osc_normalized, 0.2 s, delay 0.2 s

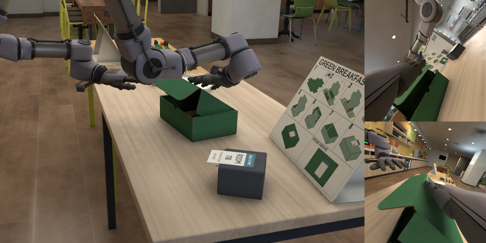R 446 -47 909, -30 29 -91, 26 94 21, 30, tips 56 104 74, 30 144 97, 5 154 102, -20 145 98, -44 120 88. L 291 102 904, 53 -38 -76, -35 71 -61, 29, tips 56 -104 74, 30 -143 97, 5 -153 102, -20 -144 97, -44 -122 85. Base. Camera -322 -1139 1345, 50 79 -35, 84 -53 1

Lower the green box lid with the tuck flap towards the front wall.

[0.049, -0.007, -0.021, -0.002, 0.010, 0.006, 0.40, 0.000, 0.000, 0.000, 0.000, 0.000, 0.000, 0.000, 0.000, 0.000, 0.000, 0.000, 0.000, 0.000, 0.000, 0.000, 0.005, -0.004, 0.000, 0.003, 0.035, -0.007, 0.40, 0.000, 0.000, 0.000, 0.000, 0.000, 0.000, 0.000, 0.000, 0.000, 0.000, 0.000, 0.000, 0.000, 0.000, 0.000, 0.000, 0.000, 0.000]
